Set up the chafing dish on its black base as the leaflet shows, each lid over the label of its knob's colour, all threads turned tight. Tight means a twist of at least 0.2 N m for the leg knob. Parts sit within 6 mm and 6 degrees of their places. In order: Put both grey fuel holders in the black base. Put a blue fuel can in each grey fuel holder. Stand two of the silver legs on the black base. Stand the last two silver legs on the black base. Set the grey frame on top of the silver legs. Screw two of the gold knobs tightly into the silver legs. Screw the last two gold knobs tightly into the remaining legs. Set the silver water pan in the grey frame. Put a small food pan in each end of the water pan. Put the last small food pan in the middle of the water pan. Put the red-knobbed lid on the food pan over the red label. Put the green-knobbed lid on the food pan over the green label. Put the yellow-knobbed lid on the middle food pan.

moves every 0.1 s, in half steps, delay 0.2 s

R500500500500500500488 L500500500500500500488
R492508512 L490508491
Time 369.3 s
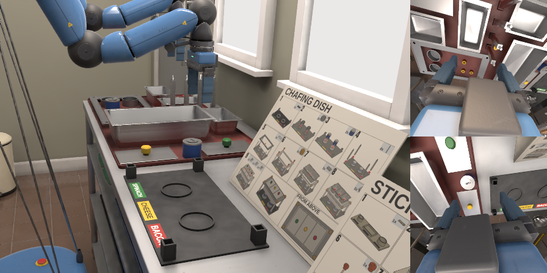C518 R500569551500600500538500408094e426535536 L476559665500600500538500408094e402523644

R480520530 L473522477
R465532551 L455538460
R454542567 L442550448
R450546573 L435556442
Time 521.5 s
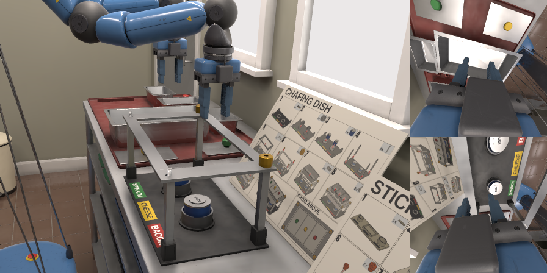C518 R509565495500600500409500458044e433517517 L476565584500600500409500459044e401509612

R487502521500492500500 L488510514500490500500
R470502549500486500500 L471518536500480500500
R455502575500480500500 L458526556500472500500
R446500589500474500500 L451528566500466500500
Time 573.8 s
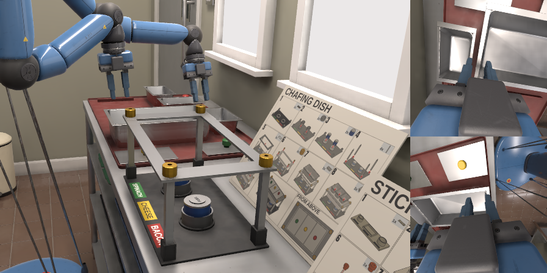C518 R439576569510599499407509465030e393545506 L502589625518594470406507466030e415521623

R479552528492500506500
R492542512
R496522502
R499506498
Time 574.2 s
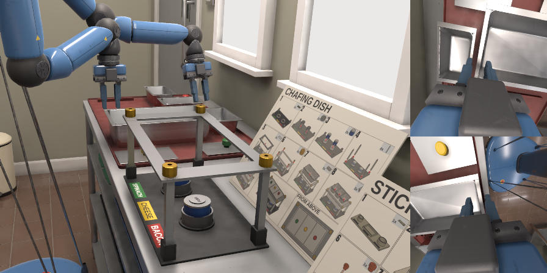C518 R432587578504599490406500466030e396544513 L502589625518594470406507466030e415521623

hold
hold
hold
hold
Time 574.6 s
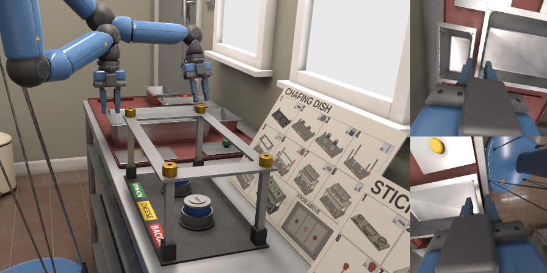C518 R431590578504599490406500466030e396545513 L502589625518594470406507466030e415521623

L500500500
hold
L501500497
hold
L500500500
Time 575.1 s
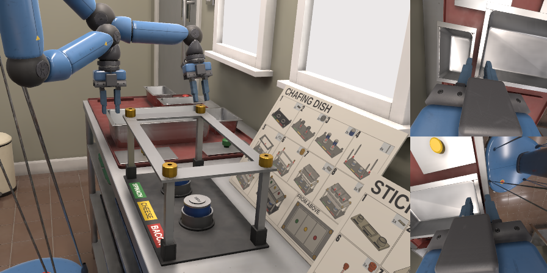C518 R431590579504599490406500466030e396545513 L502590625518594470406507466030e415521623

hold
R499508498 L499508498
R500524496 L500522496
R500532494 L501532493
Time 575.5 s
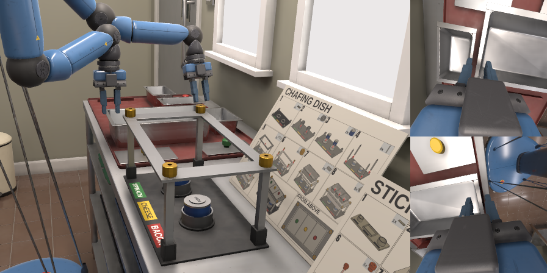C518 R431591579504599490406500465030e396545512 L503590625518594470406507466030e416521623

R499532498 L500532496
R500524500 L500522500
L500510500
hold
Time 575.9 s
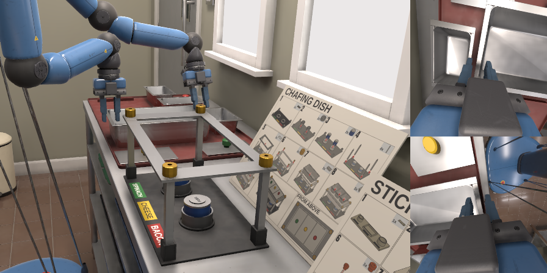C518 R431597578504599490406500466030e395545511 L503596624518594470406507466030e417520623

hold
R500498500500500500470 L498498501500500500470
hold
R500500500 L500500500
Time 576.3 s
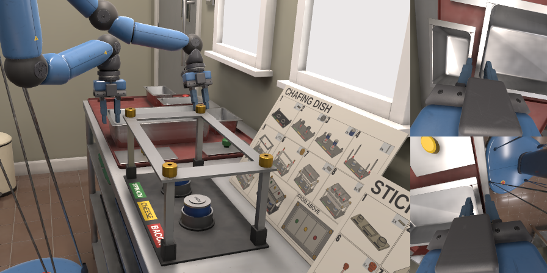C518 R431598578504599490406500466030e395545511 L503597624518594470406507466030e418519623

hold
hold
hold
hold
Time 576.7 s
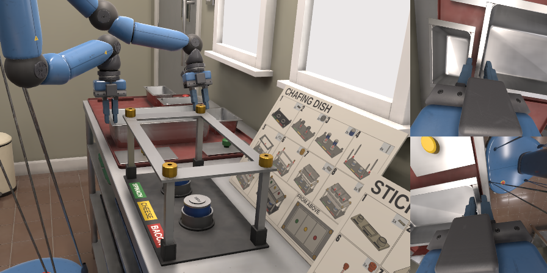C518 R432598578504599490406500466012e395545511 L503597624518594470406507466030e418519623

hold
hold
hold
hold
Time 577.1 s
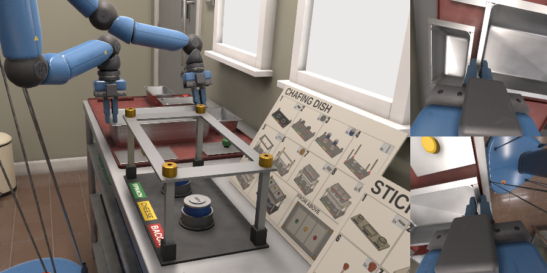C518 R432598578504599491406501466012e395545511 L502597624517594470406506466013e418519623

hold
R497492499 L503490501
R497482499 L503482501
R497470499 L503470501
R497462499 L501460502
R497458499501498502500 L501456502500500496500
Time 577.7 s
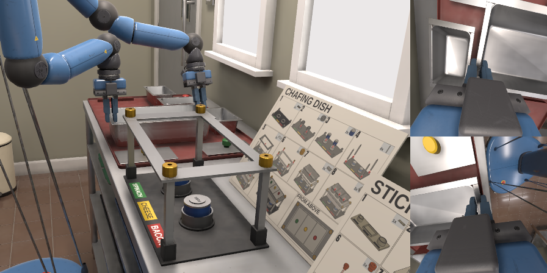C518 R432596578504599490406501466012e395545511 L502596624517594470406506465013e418519623

R498458496 L501456502
R501466493501494502500 L498464505500496496500
R506476489501490502500 L496474510500492496500
R511484485501486502500 L492482516500488496500
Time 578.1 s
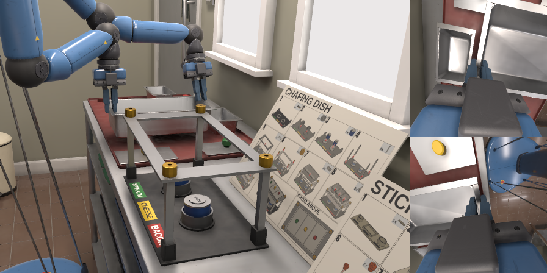C518 R432587578504599491406501465012e396545512 L502587624517594470407505464013e415522623

R515486479501482502500 L488486522500484496500
R519488473501476502500 L478488526501478497500
R523488471501472502500 L475486530501474497500
R528488469499470503500 L470488532500472496500
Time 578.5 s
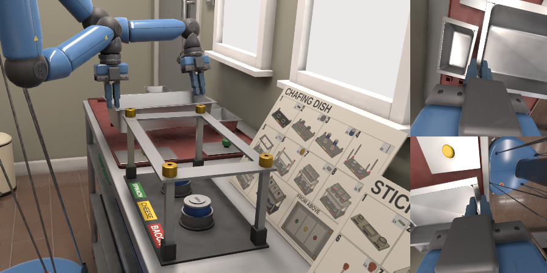C518 R435584574505599491410501456012e395545510 L500584628520594472411505456013e411525623

R533488469498470501500 L467488531500472496500
R533488471498470501500 L467488529503470497500
R537488474499468503500 L464488528503470497500
R539484475498468501500 L463486526503470497500
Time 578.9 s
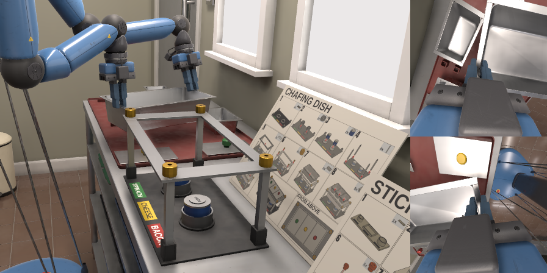C518 R442582567507599493424501435012e394545508 L493581635526594477424505435013e400532623

R538484478498468501500 L462486522503470497500
R543486482498468501500 L462488522503470497500
R548488485498468501500 L463488522504470498500
R557490492500468500500 L472490520504470498500
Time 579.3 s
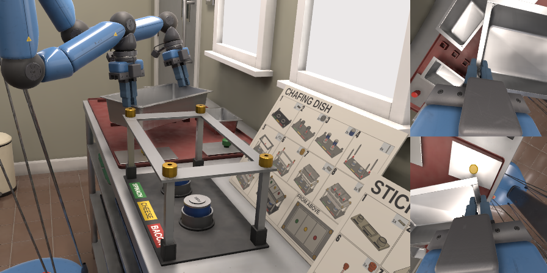C518 R451580562508599494441500419012e395545509 L484579640531594484442505419013e391537621

R566490497498468501500 L479492522504470498500
R575486504498468501500 L488488522504470498500
R581482508498468501500 L492482523504470498500
R584464511499468498500 L493464520503470497500
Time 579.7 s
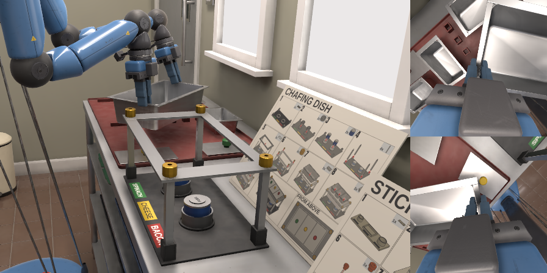C518 R462578561509600496459501409012e400544513 L479577644533594491460505408013e386539620

R586444514498468496500 L494444518505470496500
R587432516501468493500 L495428515507470491500
R583430518502470488500 L494426511508472488500
R569440515500476489500 L496438506507478491500
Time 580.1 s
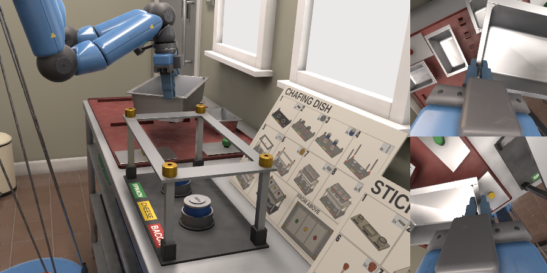C518 R481571564511599499482501402012e413541521 L477570648536593499483505402013e385539620

R552452511499482492500 L496454502506482493500
R546458507499484492500 L498462501504486494500
R544460506499484492500 L499464498504486494500
R546460501500484494500 L501462491504486494500
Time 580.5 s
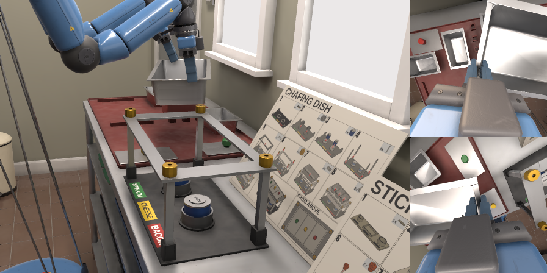C518 R496559567517598504501504400012e425537527 L476557650542591508502508400013e385539619

R544460492498484494500 L501464482505486496500
R545458488497484493500 L503466477504486494500
R548458485497484493500 L505466470504486494500
R556460464497482493500 L506468446503482497500
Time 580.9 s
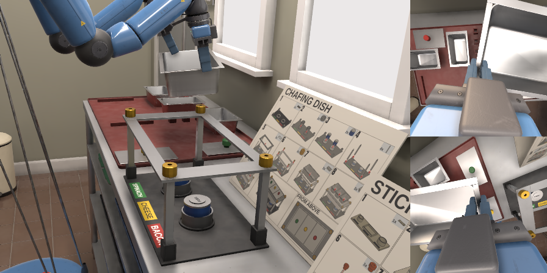C518 R506551568521598507513504401012e433532529 L477550647544589513514508401013e386539618

R565462443496480495500 L509472418501480497500
R564474424495482498500 L512484402500484500500
R555488412496486500500 L515494394500488504500
R546496407496490500500 L520498397500492506500
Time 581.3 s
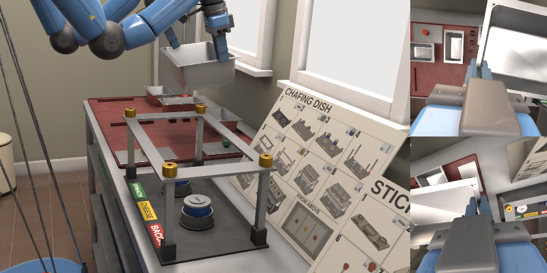C518 R518543561523597509526503404012e442528528 L479544636545587519528507404013e388539613

R539496406494494500500 L524498401500496506500
R535498406494498502500 L526498405500500506500
R534498404494498502500 L528498406500500506500
R533500402493500505500 L528496406499500509500
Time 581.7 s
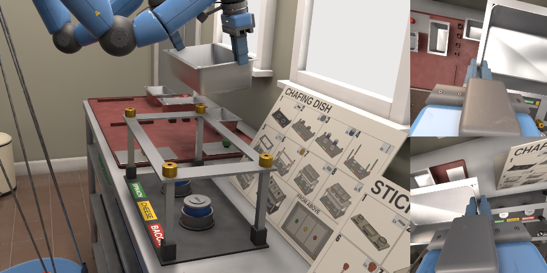C518 R529542542520598509534502406012e449524520 L484543613542588521535506407013e394537605

R531500403494500507500 L528496406498502512500
R531502403493500509500 L528494406499502513500
R528502406491500510500 L525494409498502516500
R525500420492500506500 L522496422
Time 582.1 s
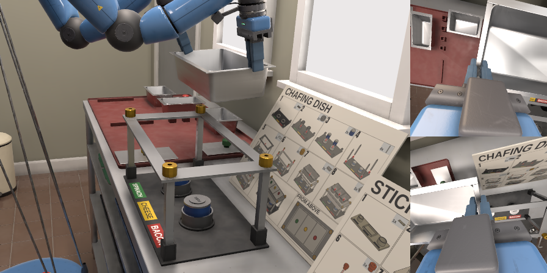C518 R537542519513599507534502406012e458518509 L491542590536592519535505406013e406529595

R522496437 L518498439
R513494458 L510498461
R506494478 L502496480
R501496491497498497500
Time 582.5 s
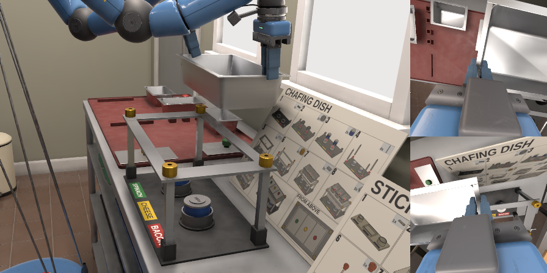C518 R542543504508600505534502406012e462513504 L497542575531594517535506406013e411524589

R501496497
hold
hold
hold
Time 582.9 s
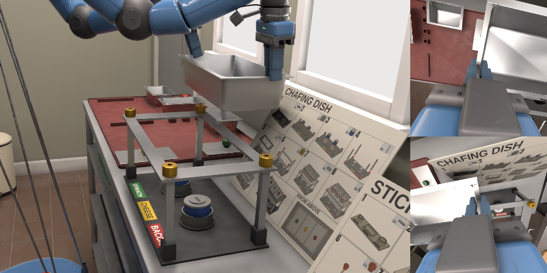C518 R543543501508600505534502406012e463512502 L497542572531594517534505406012e412523587

hold
B498498500
B493495500
B487489500
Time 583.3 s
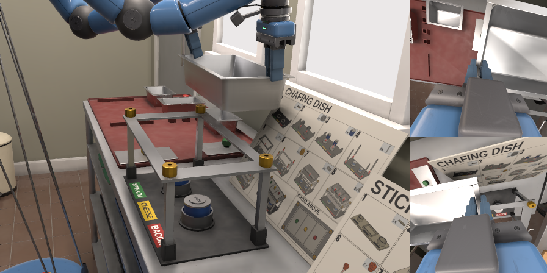C518 R543543501508600505534502406012e463512502 L498542572531594517534505406012e412523587

R496494495 B480483500
B475479500
B470475499
B467472499
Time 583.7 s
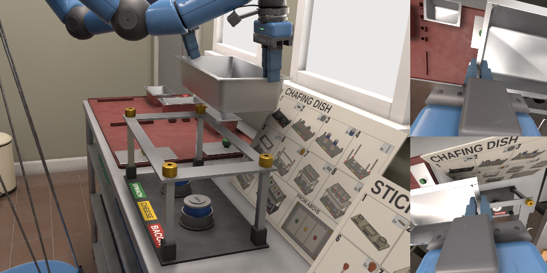C518 R539543494508600504534501406012e458512493 L494542566531594516534505406012e407523578

L496498500503500503500 B464470500
B464470500
B465471500
B467472500
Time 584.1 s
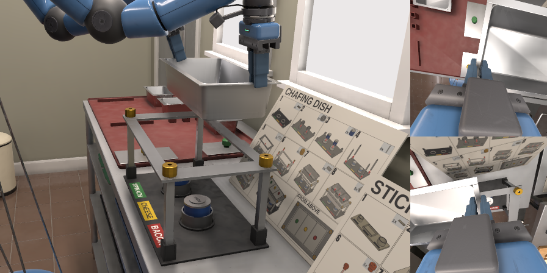C518 R529543476508600505533502406012e447512475 L484542547531594516534505406012e397522560

B469474500
B473478499
B479483499
L497500508 B485487500
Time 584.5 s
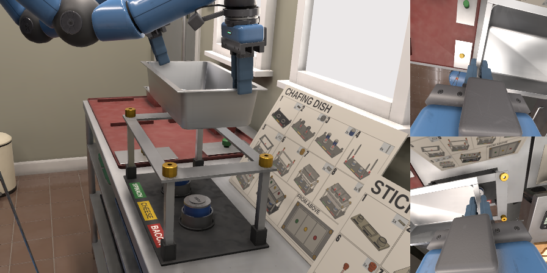C518 R520543461508600505533502406012e440512463 L475542532531594516534505406012e390522548

B492493500
hold
hold
hold
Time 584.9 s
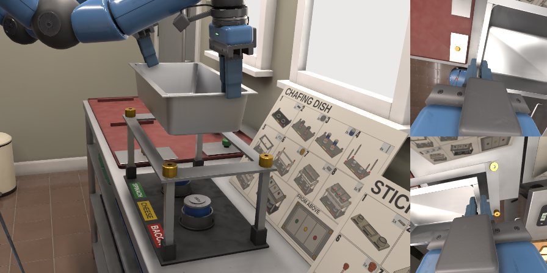C518 R515543452509599505533502406012e435512455 L470542523531594517534505406012e385522540

hold
hold
hold
R505504476500498500500 L503506475500498500500
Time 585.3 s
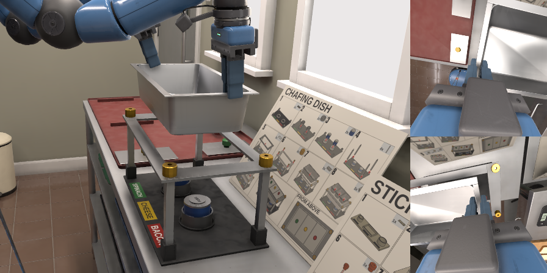C518 R516543454508600505533502406012e436512455 L471542525531594516534505406012e385522540

R514514462 L510516457
R515520463 L511522459
R511524474497498499500 L507524469
R504522488 L502524484
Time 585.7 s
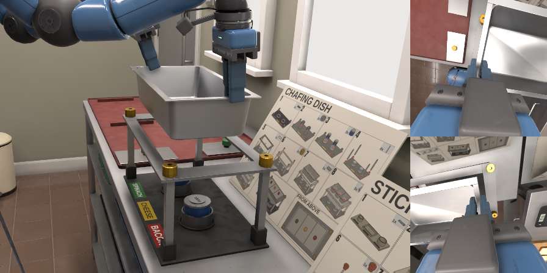C518 R517545448508600505534502406012e437511453 L472544519531594516535504406012e386521538

R499520498 L498522494502500499500
R495514504 L496516500
R495508504 L496508502
L498502501
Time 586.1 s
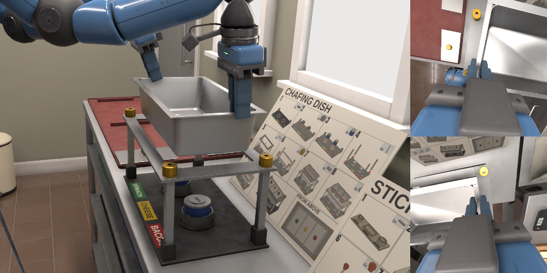C518 R519551444508600505534502406012e437510451 L473550515531594516535504407012e385521536

R498500501 L499500498
R498498501
hold
R494496502
